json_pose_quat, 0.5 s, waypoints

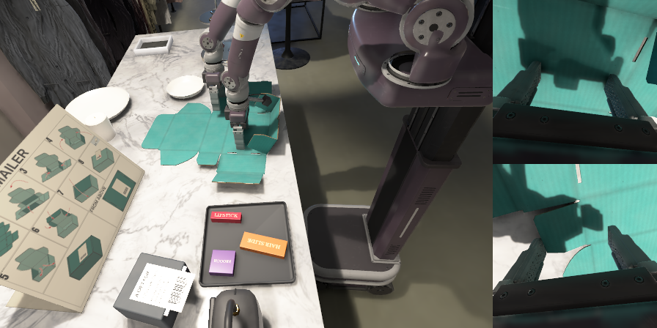R 571 -142 43, 1 10 -99, 3 99 10, 91. L 467 27 15, 0 0 -100, 2 100 0, 94. Base. Camera 325 762 663, 13 -68 -73, -99 -10 -8
{"right": {"position": [0.571, -0.142, 0.043], "rotation": [0.004, 0.014, 0.999, 0.050], "gripper": 0.091}, "left": {"position": [0.467, 0.027, 0.015], "rotation": [0.001, 0.011, 1.000, 0.000], "gripper": 0.094}, "base": [0.000, 0.000, 0.000]}

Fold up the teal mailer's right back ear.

{"right": {"position": [0.572, -0.113, 0.073], "rotation": [0.003, 0.019, 0.993, 0.116], "gripper": 0.090}, "left": {"position": [0.467, 0.027, 0.008], "rotation": [0.002, 0.012, 1.000, -0.002]}}
